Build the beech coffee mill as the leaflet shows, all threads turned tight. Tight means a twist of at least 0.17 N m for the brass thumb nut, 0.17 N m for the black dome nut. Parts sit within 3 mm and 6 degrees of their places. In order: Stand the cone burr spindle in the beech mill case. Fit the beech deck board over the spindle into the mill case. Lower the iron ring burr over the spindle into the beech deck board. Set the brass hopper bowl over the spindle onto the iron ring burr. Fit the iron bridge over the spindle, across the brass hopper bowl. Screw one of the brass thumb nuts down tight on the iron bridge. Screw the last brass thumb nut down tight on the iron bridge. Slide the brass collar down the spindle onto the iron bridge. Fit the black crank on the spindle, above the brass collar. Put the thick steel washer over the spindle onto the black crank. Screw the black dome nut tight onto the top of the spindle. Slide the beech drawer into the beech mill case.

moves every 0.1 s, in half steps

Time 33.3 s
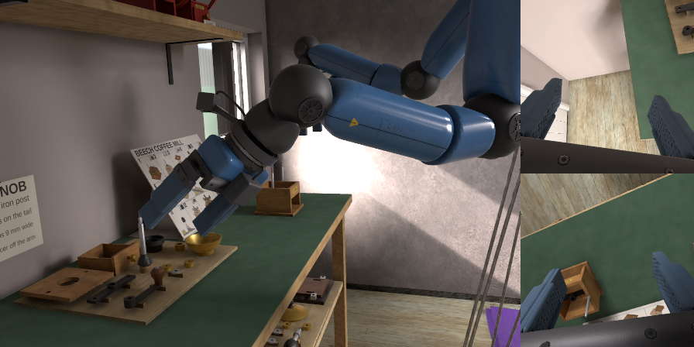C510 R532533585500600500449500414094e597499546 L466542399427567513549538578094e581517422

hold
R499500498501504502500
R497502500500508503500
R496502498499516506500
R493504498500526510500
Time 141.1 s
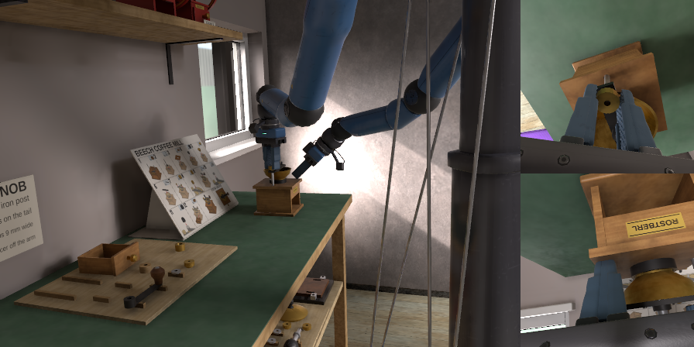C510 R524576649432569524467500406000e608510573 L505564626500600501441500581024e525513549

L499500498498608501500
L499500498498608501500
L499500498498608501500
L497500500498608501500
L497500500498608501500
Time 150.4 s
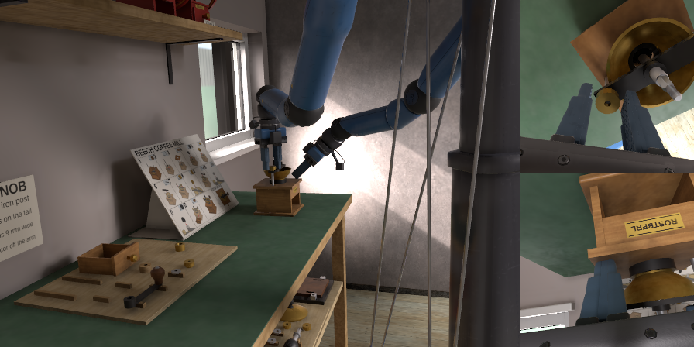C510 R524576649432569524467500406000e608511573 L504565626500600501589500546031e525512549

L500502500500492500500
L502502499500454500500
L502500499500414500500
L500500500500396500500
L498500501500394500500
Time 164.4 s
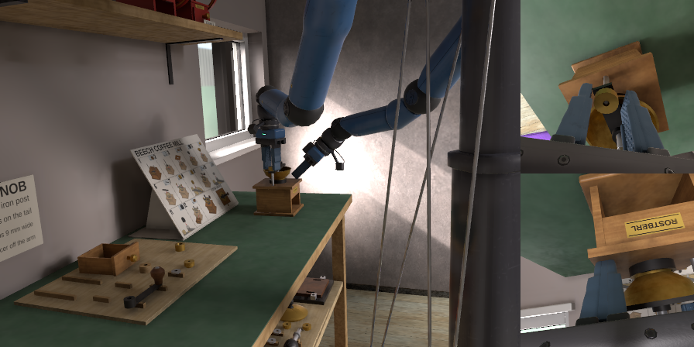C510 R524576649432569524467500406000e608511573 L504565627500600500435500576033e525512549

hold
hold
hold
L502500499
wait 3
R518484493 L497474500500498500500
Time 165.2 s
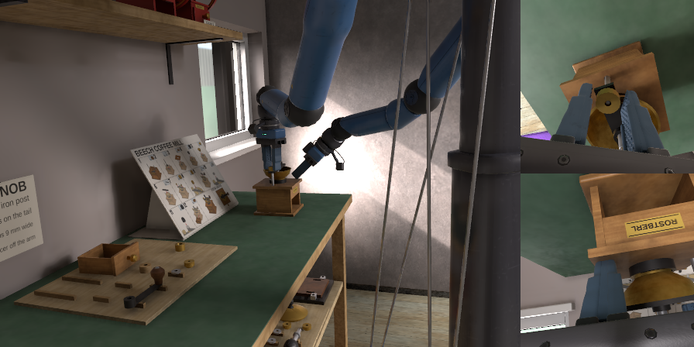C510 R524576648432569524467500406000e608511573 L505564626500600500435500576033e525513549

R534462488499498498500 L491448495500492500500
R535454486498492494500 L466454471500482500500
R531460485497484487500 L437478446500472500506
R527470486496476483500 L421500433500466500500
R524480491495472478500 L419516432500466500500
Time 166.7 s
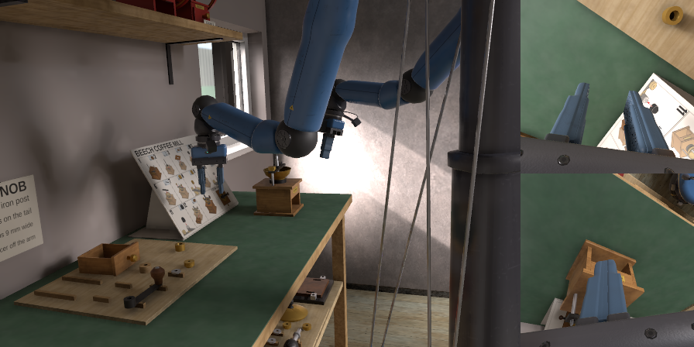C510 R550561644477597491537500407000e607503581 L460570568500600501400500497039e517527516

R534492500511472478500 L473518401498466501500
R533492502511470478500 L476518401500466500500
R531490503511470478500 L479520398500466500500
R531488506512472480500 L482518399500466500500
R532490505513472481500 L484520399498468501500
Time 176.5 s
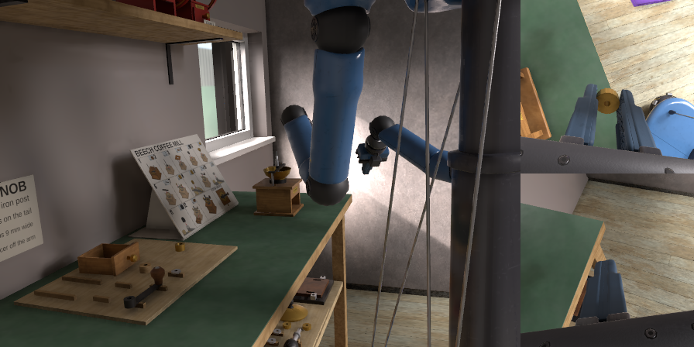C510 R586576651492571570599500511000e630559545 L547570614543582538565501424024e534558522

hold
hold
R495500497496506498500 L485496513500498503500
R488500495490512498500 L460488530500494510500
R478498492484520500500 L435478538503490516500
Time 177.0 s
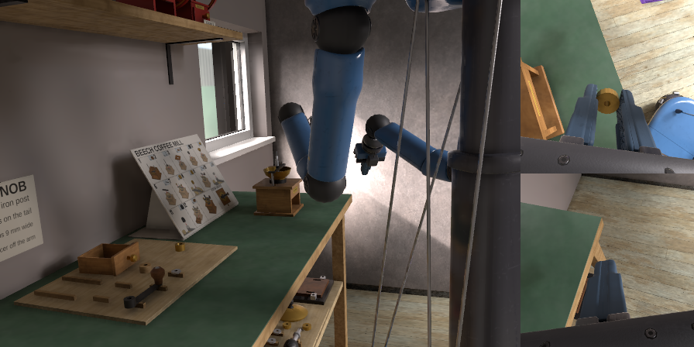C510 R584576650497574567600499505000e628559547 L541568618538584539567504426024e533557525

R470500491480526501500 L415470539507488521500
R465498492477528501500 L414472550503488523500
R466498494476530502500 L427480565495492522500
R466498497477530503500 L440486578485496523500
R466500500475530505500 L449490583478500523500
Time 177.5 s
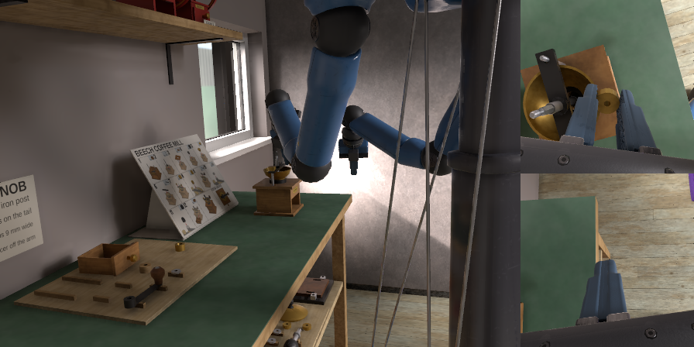C510 R575576649512587548597500477000e616551559 L521562635517592536570515430024e528548543

R465500498477528506500 L458494578474502522500
R463498499478528508500 L465494565471502518500
R463498499479530509500 L468490547469504515500
R463496499479530509500 L473486533469504515500
R463496499479528512500 L478486521473502512500
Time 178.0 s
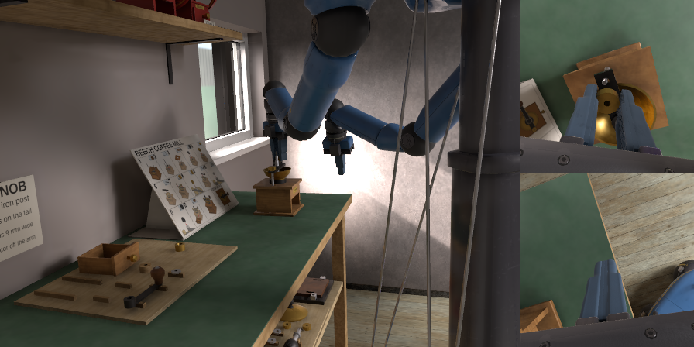C510 R564575649515596525587500451000e605539572 L511560650503600508566504425024e525523567

R462496500480528514500 L484488508479502507500
R462498498482530512500 L491492502490502503500
R459496495483530514500 L497496500496500501500
R458494493483528517500
R458494493483528517500
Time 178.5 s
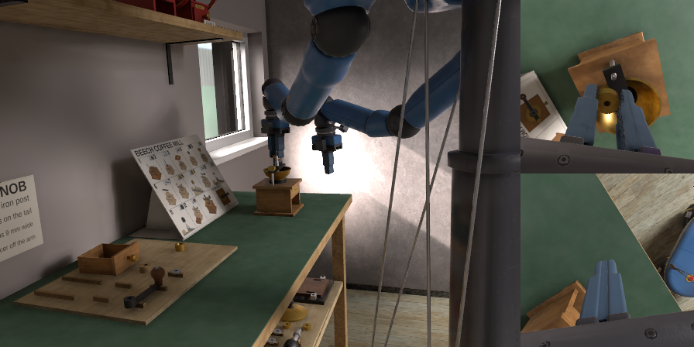C510 R553575648505600505570500429000e599528581 L510559651500600500566500424024e524514573

R458494490484530518500
R459494487485530520500
R460494483487528519500
R461492481488528520500
R461492478488530520500
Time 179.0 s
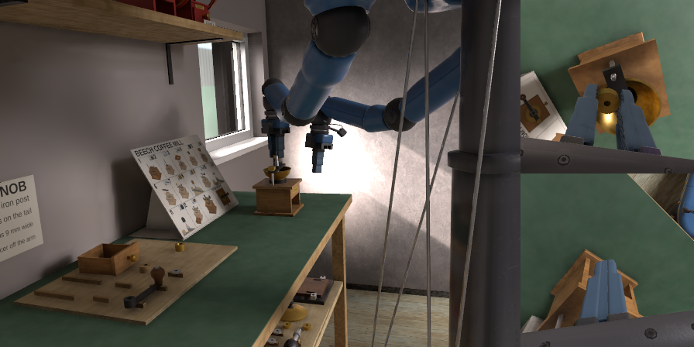C510 R542573644487599493547500412000e598523585 L510559651501600500566500424024e524514573

R465494477489530522500
R467494473492528522500
R470494470492528522500
R473492468493530524500
R478492467495530522500
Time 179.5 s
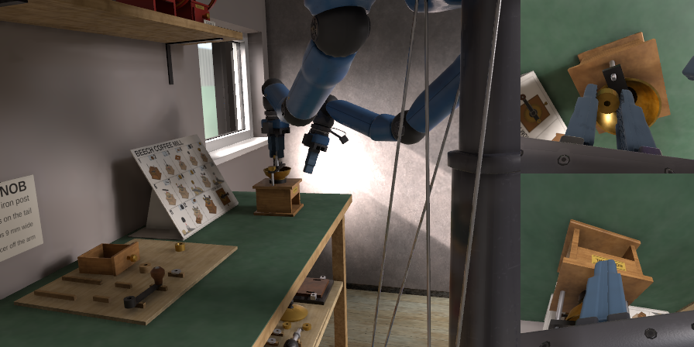C510 R533571636464593493520500402000e601532579 L510559651501600500566500424024e524514573

R479492465495528522500
R482492466496528524500
R483492467499530524500
R483492467501530523500
R482492468501528523500
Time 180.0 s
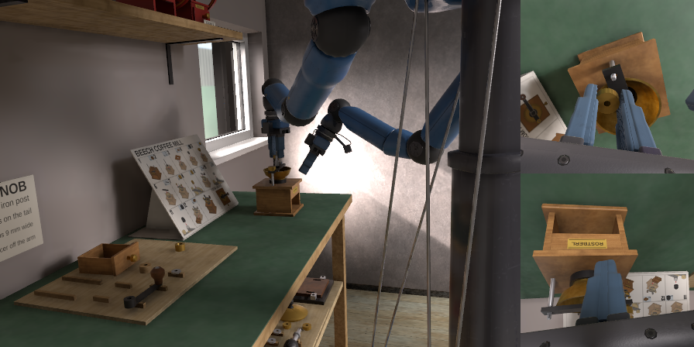C510 R528569627444583505492500400000e609545567 L510559651501600500566500424024e524514573

R480492470502528524500
R477492472503528523500
R478492477504526520500
R482492484506520516500
R485496491505514512500
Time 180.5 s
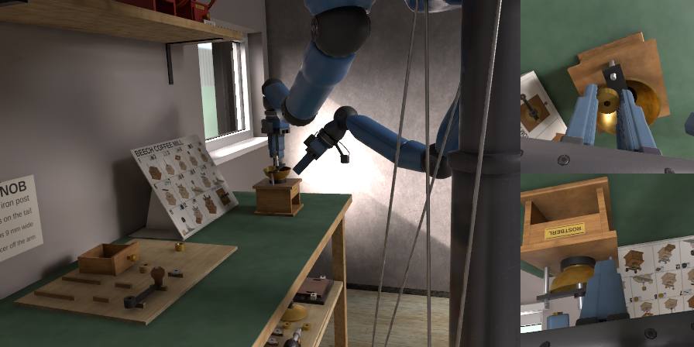C510 R523567621433571522469500405000e614553555 L510559651501600500566500424024e524514573

R492498496
R497498500501502502500
hold
hold
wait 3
L500498497
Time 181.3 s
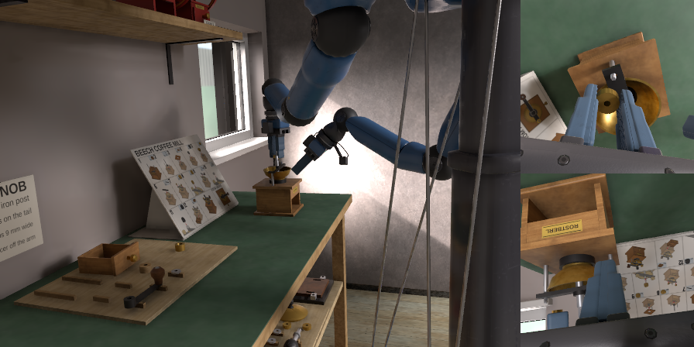C510 R522567621432570524467500406000e615553553 L510559651501600500566500424024e524514573

hold
hold
L515500509501500502500
L528502516
L523506512
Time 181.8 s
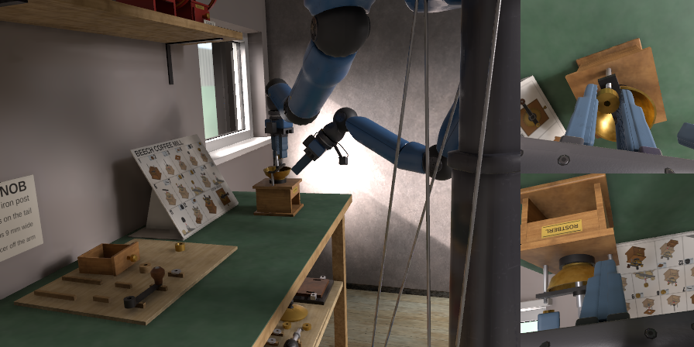C510 R522567621432570524467500406000e615553553 L513559652500600501566501424024e526513574

L508510504
L500512500
L497514500
L499514498
L500514500
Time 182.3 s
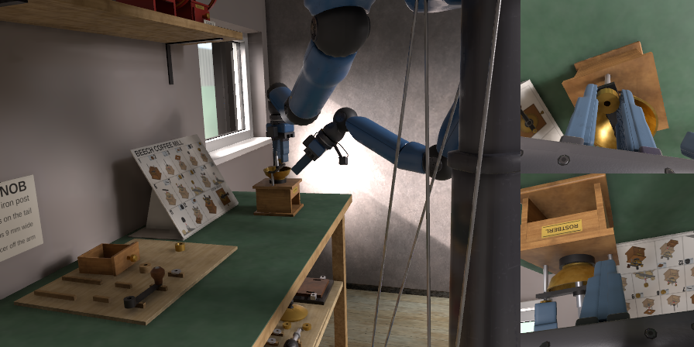C510 R522567621432570524467500406000e615553553 L513563653500600501566501424024e526514574

hold
hold
hold
R487512503 L500500500500544500500
R475526508 L500500500500586500500
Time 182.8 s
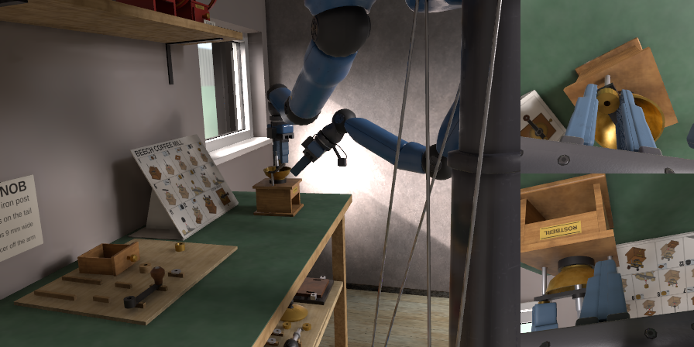C510 R520569621432570524467500406000e614553553 L514564653500600501547501412024e526514574

R471530509 L500500500500600500500
R475528508 L500500500501600502500
R484522506 L500500500501600502500
R493516504498500501500 L500500500498602501500
R496514501 L500500500498602501500
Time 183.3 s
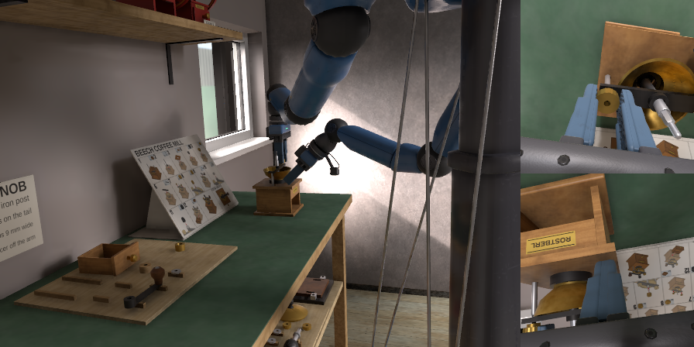C510 R515576623432570523467500405000e612551555 L514564653501600500454501411024e526513574

R498512501500500500500 L500500500501602502500
R500508500 L500500500500602500500
L500500500498602501500
L500500500498602501500
L500500500498600501500
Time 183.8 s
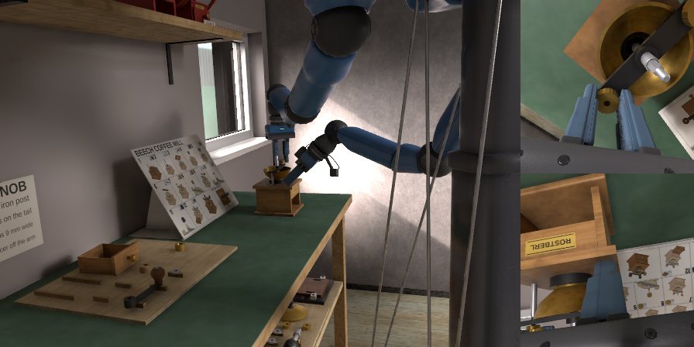C510 R515576623432569524467500405000e612551555 L514564653501600500401501488024e526513574

L500500500498600501500
L500500500498602501500
L500500500500602503500
L500500500500602503500
L500500500498602501500
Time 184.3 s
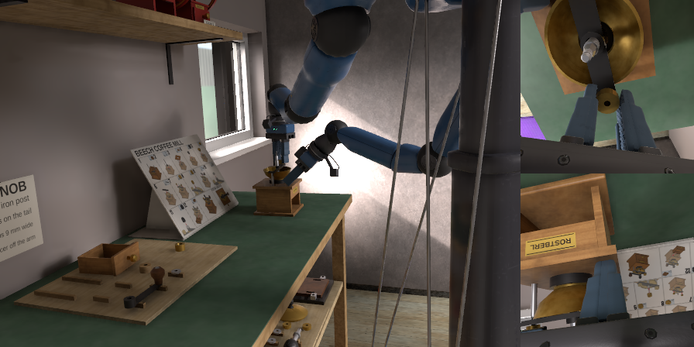C510 R515576623432569524467500405000e612551555 L513564653500600500433500575024e526513574

L500500500498602501500
L500500500498602501500
L500500500498602501500
L500500500500600500500
L500500500500600500500
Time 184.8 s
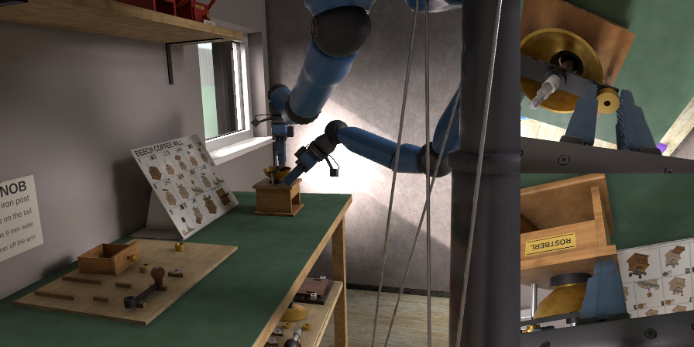C510 R515576623432569524467500405000e612551555 L513564653499600500523500597024e527513574

L500500500498602501500
L502500499498602501500
L502500499498602501500
L502498499498594501500
L502498499498558501500
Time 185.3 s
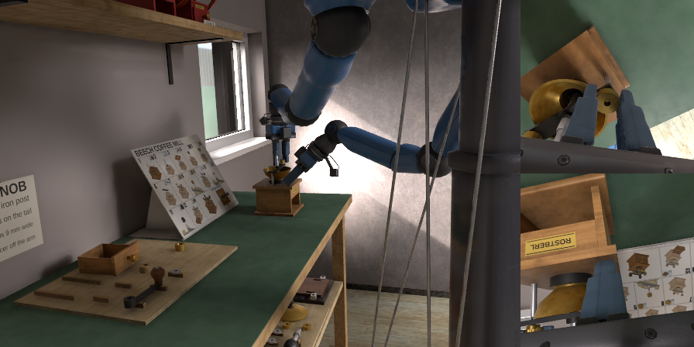C510 R515576623431569524467500405000e612551555 L513564653499600501591500542024e527514573

hold
hold
L500498500498500501500
hold
hold
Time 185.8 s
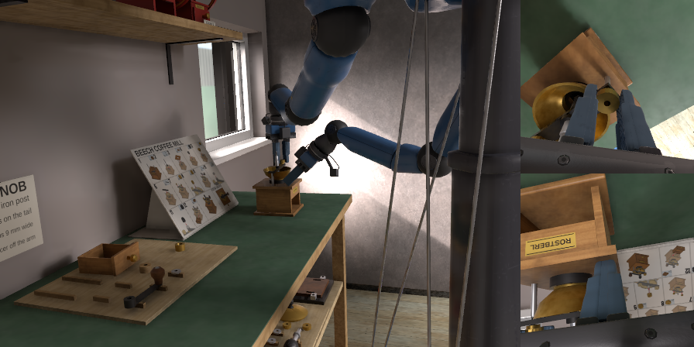C510 R515576623432569524467500405000e612551555 L513564653499600501593501538024e527514574

L502500499500500500510
L502500499500500500507
hold
hold
hold
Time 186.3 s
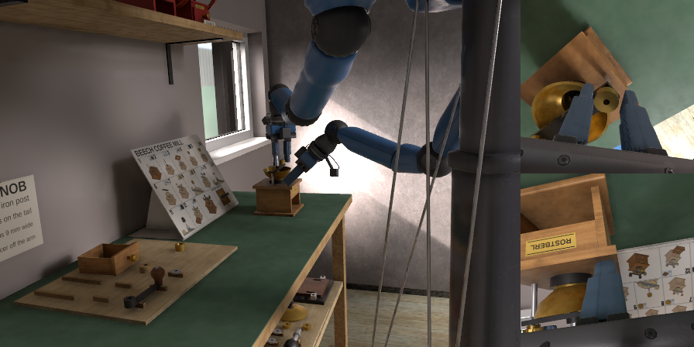C510 R515576623432569524467500405000e612551555 L514564652499600501593501538031e527514573

L498500501
L498500501499492498500
L498500501499454498500
L498500501500414500500
L500500500500396500500
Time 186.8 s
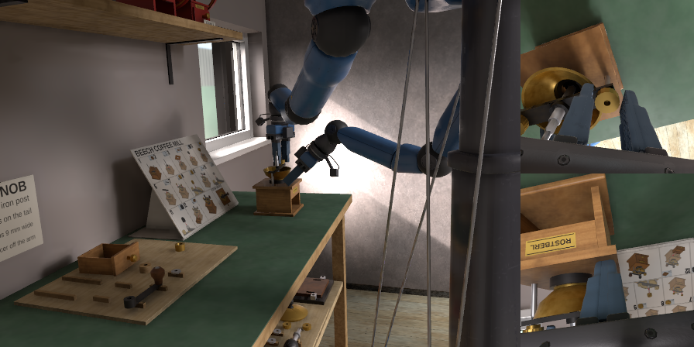C510 R515576623432569524467500405000e612551555 L514564653499600500567500574031e527513574

L500500500500392500500
L500500500500392500500
L498498501502392499500
L500500500502392499500
L500500500500392500500
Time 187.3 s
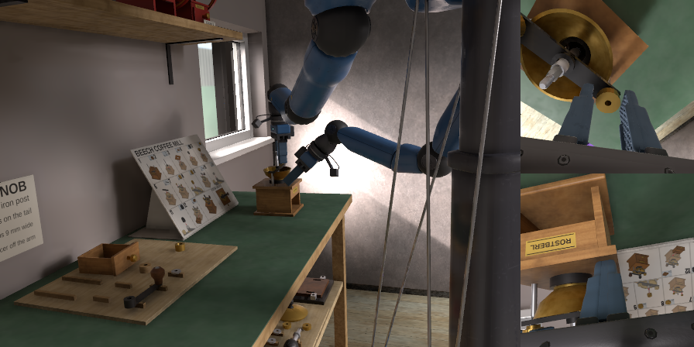C510 R515576623432569524467500405000e612551555 L514564652500600500471500596031e527513574

L500500500500392500500
L498500501500394500500
L500500500500394500500
L501500502502392499500
L500500500502392499500
